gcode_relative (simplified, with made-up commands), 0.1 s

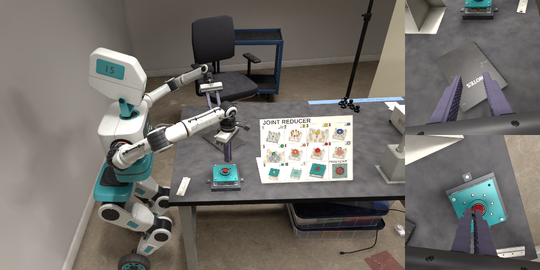R 541 -232 131, -1 1 -100, -53 -85 0, 6. L 510 182 140, 12 -70 -71, -98 -19 1, 40. Base. Camera 451 -1253 990, -2 82 -57, 100 -2 -6

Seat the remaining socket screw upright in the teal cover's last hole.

T1 G91 G1 X7.6 Y-14.5 Z-9.4 A0.2 B-0.1 C0.3 S0.1
T2 G91 G1 X5.1 Y15.0 Z-3.6 A3.4 B0.8 C4.5 S39.6
